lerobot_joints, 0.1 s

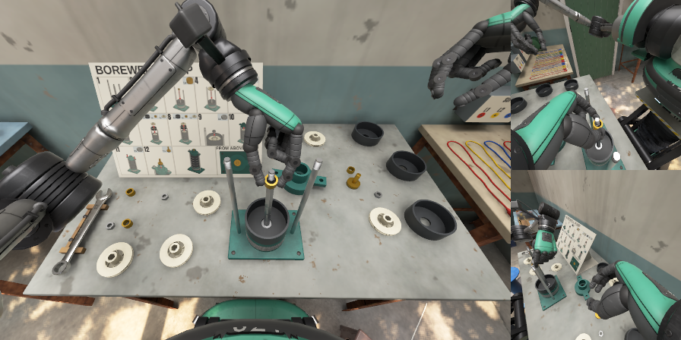R joints 44 81 -12 104 126 -85 1, 401 -294 314, -31 45 -84, 82 57 1, 16, tips 15 31 124, 24 62 125, 7 62 125, -10 40 66, -21 39 59. L joints 65 22 -48 105 109 -97 -3, 306 -25 227, -54 5 -84, 9 100 1, 7, tips 16 -31 124, 15 -62 125, 7 -45 63, -10 -43 56, -22 -42 51. Torso joints 263. Base. Head 0 45. Camera 126 0 471, 63 0 -78, 0 -100 0
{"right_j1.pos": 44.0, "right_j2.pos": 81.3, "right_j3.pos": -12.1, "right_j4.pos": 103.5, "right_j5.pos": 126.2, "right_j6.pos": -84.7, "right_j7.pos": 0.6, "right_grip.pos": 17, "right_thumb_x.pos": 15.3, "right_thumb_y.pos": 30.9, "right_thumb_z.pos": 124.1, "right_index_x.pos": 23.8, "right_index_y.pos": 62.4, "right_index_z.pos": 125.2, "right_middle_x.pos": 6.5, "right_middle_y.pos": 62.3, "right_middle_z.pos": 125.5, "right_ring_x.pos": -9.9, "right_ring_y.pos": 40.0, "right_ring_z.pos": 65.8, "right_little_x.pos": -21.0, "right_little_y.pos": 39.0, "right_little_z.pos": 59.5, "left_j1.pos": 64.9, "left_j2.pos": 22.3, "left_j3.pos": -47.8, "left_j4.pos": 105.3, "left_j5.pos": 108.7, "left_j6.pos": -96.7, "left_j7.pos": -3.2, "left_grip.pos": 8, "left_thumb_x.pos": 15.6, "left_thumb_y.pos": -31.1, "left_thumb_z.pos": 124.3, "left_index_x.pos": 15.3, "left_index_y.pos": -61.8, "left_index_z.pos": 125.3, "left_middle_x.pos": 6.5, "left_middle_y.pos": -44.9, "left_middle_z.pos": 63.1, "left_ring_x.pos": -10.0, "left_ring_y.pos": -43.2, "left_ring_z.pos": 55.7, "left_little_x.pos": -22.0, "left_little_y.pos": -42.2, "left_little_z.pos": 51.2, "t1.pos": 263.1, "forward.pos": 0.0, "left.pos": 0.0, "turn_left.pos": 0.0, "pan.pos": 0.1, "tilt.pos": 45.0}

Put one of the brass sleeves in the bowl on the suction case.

{"right_j1.pos": 43.9, "right_j2.pos": 81.5, "right_j3.pos": -12.0, "right_j4.pos": 103.6, "right_j5.pos": 126.3, "right_j6.pos": -84.5, "right_j7.pos": 0.6, "right_grip.pos": 17, "right_thumb_x.pos": 15.1, "right_thumb_y.pos": 31.0, "right_thumb_z.pos": 124.1, "right_index_x.pos": 23.8, "right_index_y.pos": 62.4, "right_index_z.pos": 125.2, "right_middle_x.pos": 6.5, "right_middle_y.pos": 62.3, "right_middle_z.pos": 125.5, "right_ring_x.pos": -10.0, "right_ring_y.pos": 40.1, "right_ring_z.pos": 66.4, "right_little_x.pos": -20.7, "right_little_y.pos": 39.0, "right_little_z.pos": 59.5, "left_j1.pos": 61.3, "left_j2.pos": 23.7, "left_j3.pos": -49.3, "left_j4.pos": 106.1, "left_j5.pos": 106.1, "left_j6.pos": -95.2, "left_j7.pos": -6.3, "left_grip.pos": 0, "left_thumb_x.pos": 15.6, "left_thumb_y.pos": -40.0, "left_thumb_z.pos": 121.3, "left_index_x.pos": 16.3, "left_index_y.pos": -52.8, "left_index_z.pos": 122.3, "left_middle_x.pos": 6.5, "left_middle_y.pos": -44.9, "left_middle_z.pos": 63.1, "left_ring_x.pos": -10.1, "left_ring_y.pos": -43.4, "left_ring_z.pos": 55.3, "left_little_x.pos": -21.6, "left_little_y.pos": -42.2, "left_little_z.pos": 51.4, "t1.pos": 263.0, "forward.pos": 0.2, "left.pos": 0.1, "turn_left.pos": 0.0, "pan.pos": 0.0, "tilt.pos": 44.9}
